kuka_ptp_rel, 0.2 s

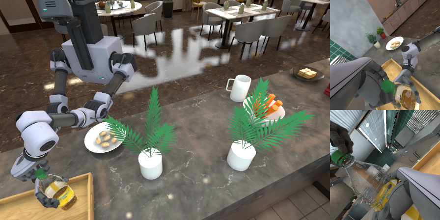R joints 48 -13 41 82 -52 -5, 682 124 134, -16 99 -4, 99 16 5, 72, tips 16 3 124, 25 92 125, 5 88 126, -15 89 122, -38 94 107. L joints 70 -7 59 30 -106 -46, 684 108 284, 0 1 -100, -40 92 1, 28, tips 14 -21 125, 22 -65 125, 5 -63 125, -12 -43 56, -28 -40 51. Torso joints 409. Base. Camera 893 659 883, -72 -19 -66, -23 97 -2

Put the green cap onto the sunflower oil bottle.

R: GRIP(57.7)
L: PTP_REL {A1 6.66, A2 1.22, A3 -13.70, A4 5.55, A5 -1.03, A6 -13.91}
L: GRIP(13.0)
